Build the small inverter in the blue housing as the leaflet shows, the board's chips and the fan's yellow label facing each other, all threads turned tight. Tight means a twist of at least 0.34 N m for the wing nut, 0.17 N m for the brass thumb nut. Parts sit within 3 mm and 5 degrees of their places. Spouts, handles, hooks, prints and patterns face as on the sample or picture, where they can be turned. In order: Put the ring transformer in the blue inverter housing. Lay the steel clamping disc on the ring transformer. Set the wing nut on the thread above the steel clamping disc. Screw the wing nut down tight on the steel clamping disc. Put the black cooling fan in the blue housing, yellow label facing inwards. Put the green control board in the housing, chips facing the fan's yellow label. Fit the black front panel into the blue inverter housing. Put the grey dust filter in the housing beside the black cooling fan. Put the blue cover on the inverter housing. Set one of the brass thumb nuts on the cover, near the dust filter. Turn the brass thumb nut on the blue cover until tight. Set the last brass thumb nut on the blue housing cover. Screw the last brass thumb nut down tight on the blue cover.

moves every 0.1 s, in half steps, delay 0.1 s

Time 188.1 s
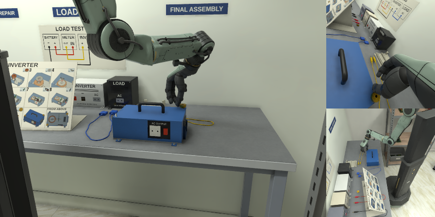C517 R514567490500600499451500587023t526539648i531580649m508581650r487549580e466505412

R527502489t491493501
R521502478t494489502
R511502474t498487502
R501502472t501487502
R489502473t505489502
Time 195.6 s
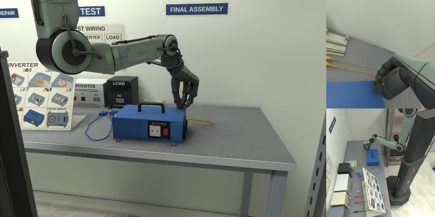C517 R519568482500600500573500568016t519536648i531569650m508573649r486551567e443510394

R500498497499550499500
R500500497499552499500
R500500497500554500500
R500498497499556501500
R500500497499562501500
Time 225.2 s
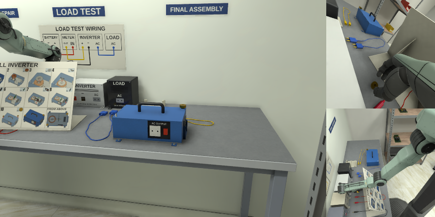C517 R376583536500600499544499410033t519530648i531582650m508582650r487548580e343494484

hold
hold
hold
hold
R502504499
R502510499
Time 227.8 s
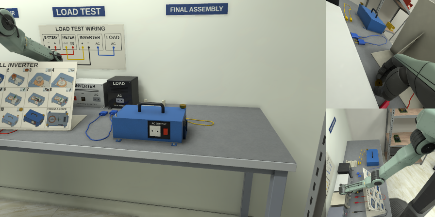C517 R377590536500600500544500410020t519534648i531572649m508574650r487548579e345491488

Ri500497500m500497499r500500496
Rt501506498i500496499m500496498r500500497
Rt501507498r500500497
Rt501509498i499495498m500495498r500501497
Ri499496499r500501497
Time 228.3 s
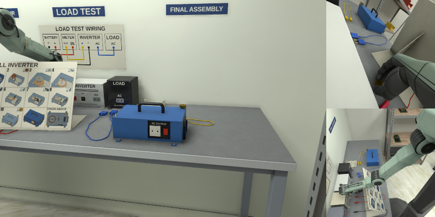C517 R377590536500600500544500410018t520535648i531571649m508573649r487549573e345491488

Rr500501497
R506496501500498500500r500501497
R512488503500496500500t501510498
R528476506500490500500i499495499r500501498
R546462510500484500500m499494499r500501499
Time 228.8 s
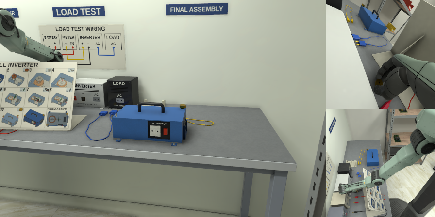C517 R379588537500600500546500411018t520535648i531571650m509573649r487550569e345491488

R563446517500480500500m499494498
R576436520500476500500i499495498
R581432521500472497500t501511497
R580432519500472497500t501512497i499495498
R579432520499472498500
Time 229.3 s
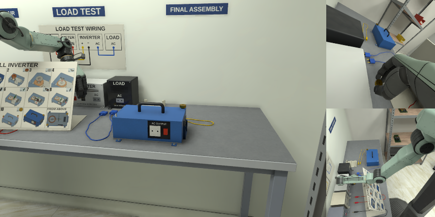C517 R398571542500600500565500424017t520535648i530571650m508572650r487551568e349494483

R580432519499472498500
R574440511502470499500
R564452498502470499500
R551470478500468497500
R539484462500466497500
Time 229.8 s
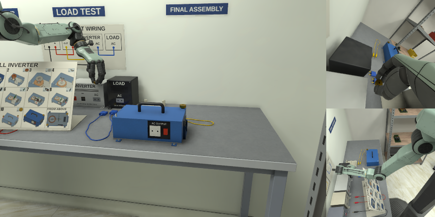C517 R418555544499600500584500445017t520535648i530571650m508572650r487551568e355494480

R529494450500464500500
R525500443500462500500
R523504442502462499500
R523504442502462499500
R525502441499462498500
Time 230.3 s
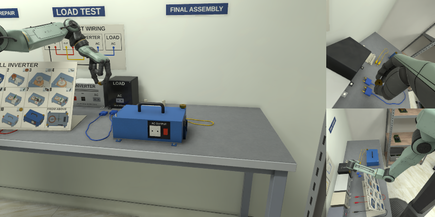C517 R427554530499600500598501479017t520535648i530571650m508572650r487551568e352504461

R523502442499464498500
R523502442502464499500
R523502442500464500500
R523502442500462500500
R523502442500462500500
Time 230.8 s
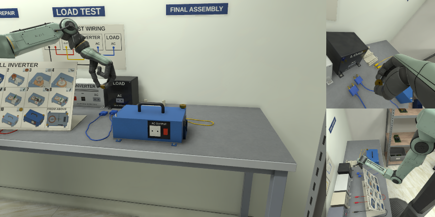C517 R433555513500600500599500515017t520535648i530571650m508572650r487551568e346508444

R525502441499464498500
R526502442500464497500
R525502443502462499500
R523502442500462500500
R525502441497464500500
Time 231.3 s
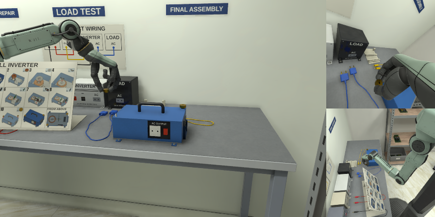C517 R440555497500600500587500550017t520535648i530571650m508572650r487551568e342510435

R525502441497464500500t500512497
R525502443500462500500
R525502443500462500500
R525504441498462501500
R526502442498462501500
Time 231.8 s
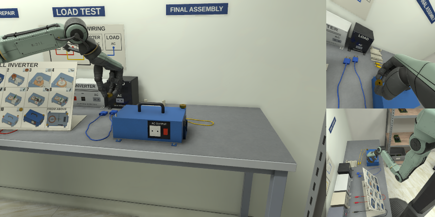C517 R447556480500600500563500577017t519535648i530571649m508573650r487551568e347509433

R525502443500462500500
R523502442500464500500
R523504442497464500500
R524506446497466500500
R520516457498472501500
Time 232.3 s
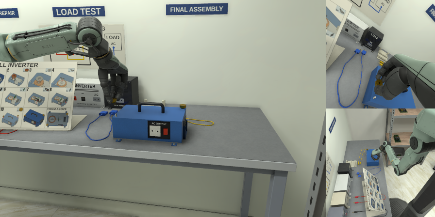C517 R454557464501600500532500595017t519535648i530571649m508573650r487551568e361506431

R514524466498478501500
R507526480500488500500
R502522493500496500500
R500512497
R500504500
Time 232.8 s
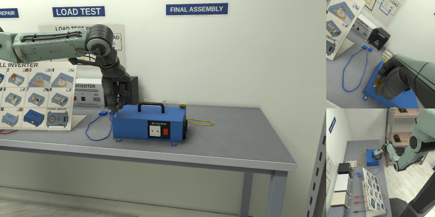C517 R456563458500600500518500598017t519535648i530571649m508573650r487551568e370503428

hold
R500500500500498500500
hold
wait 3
R498502501
R498504501498500501500
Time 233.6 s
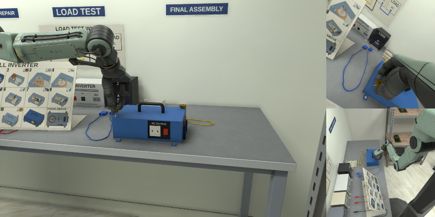C517 R457563458500600500517500598017t519535648i530571649m508573650r487551568e370503428

R500506500
R500506500
R500508500499498498500
R500510500
R498510501500500500500
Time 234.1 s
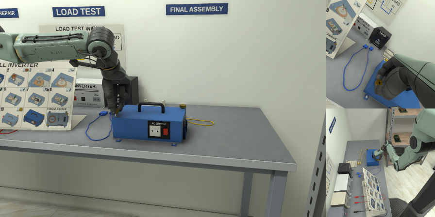C517 R456565458500600499517501599017t519535648i530571649m508573650r487551568e371503429

R498510501
R500510500
R500508500
R500500500
hold
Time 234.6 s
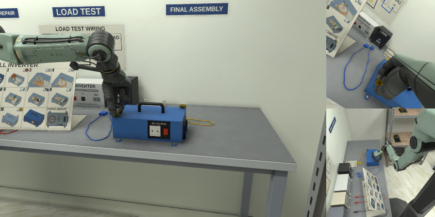C517 R456567458500600499517501599017t519535648i530570649m508573649r487551568e371503429

hold
hold
hold
hold
Rt501510498i500497499m500495498
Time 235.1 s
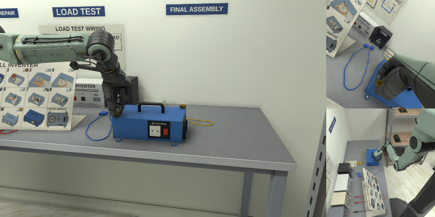C517 R456567458500600499517501599018t519535648i531571649m508573650r487551568e371503429

Rt501504499i500499499m500498499
Rt500499500i499500500m500501500
Ri500501500
Rt500499500i500501500m500501500
Ri500501500m500501500
Rt500498500i500503500m500503500
Rt500495500i500504500m500504500
Rt500496500
Rt500499500i500505500m500504500r500498505
Rt501502500r500499506
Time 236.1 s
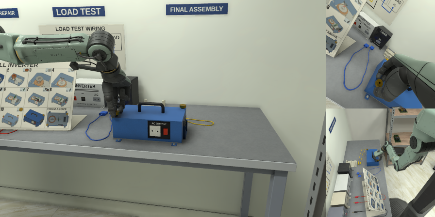C517 R456567458500600499517501599028t519529648i531576649m508578650r487551568e371503429

Rr500499506
R503500500i500502500r500499506
R503500508501500502500r500499506
R502500516r500499504
R495500516
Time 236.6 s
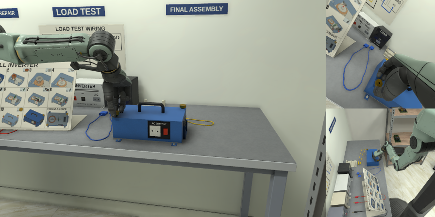C517 R457567459500600499517501599031t519531649i531580649m508581650r487549578e371503429

R485500517t500504500i500500501
R484500522
R489502526t502509499
R501502527t502512498
R514502525t499512498
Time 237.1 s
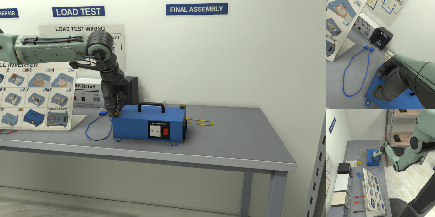C517 R454567463499600499517501599037t521525650i531581650m508581650r487548579e369504430

R523500517t497511498
R529498508t493507498
R528500497t492502499
R526500488t493498500
R517500479t495494501
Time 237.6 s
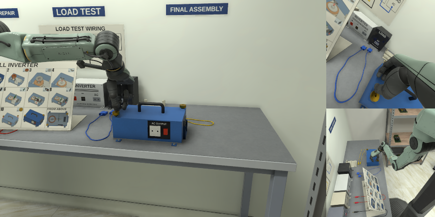C517 R459567467499600499517501599021t521541646i531581650m508581650r487548579e374502432

R509502476t497492502
R498502474t499490503
R487502477t501489503
R479502483t503490502
R471502489t506491502
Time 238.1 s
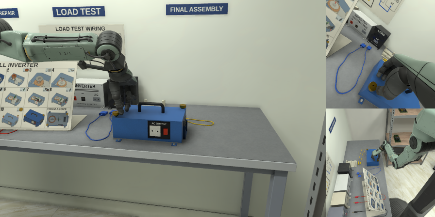C517 R461567462500600500517500599026t513535648i531581650m508581650r487548579e375501430

R470502500t508495501
R473504511t508499500
R482502519t507503500
R490502523t505506499
R503500523t503508499
